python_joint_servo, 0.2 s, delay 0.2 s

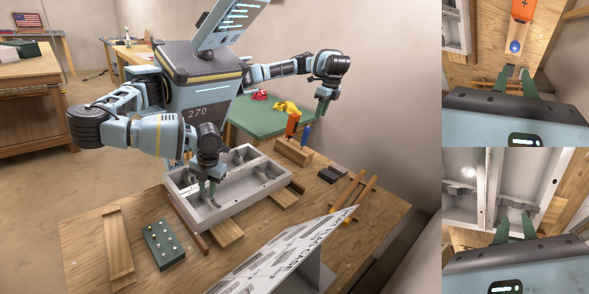R joints 116 48 -100 115 -89 83 -50, 440 -213 117, 0 1 -100, 90 45 0, 27. L joints 140 67 -103 106 105 -100 40, 436 377 272, 0 -1 -100, -1 100 -1, 28. Torso joints 457. Base. Camera 886 -519 643, -66 52 -54, 59 81 6
right.servo_j([2.016, 0.845, -1.745, 2.004, -1.556, 1.440, -0.880])
right.gripper.move(0.027)
left.servo_j([2.439, 1.174, -1.794, 1.856, 1.840, -1.748, 0.695])
left.gripper.move(0.028)
torso.move(0.457)
base.move(0.000, 0.000, 0.000)

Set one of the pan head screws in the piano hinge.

right.servo_j([1.993, 0.956, -1.745, 1.813, -1.558, 1.441, -1.476])
left.servo_j([2.438, 1.174, -1.795, 1.856, 1.839, -1.747, 0.694])
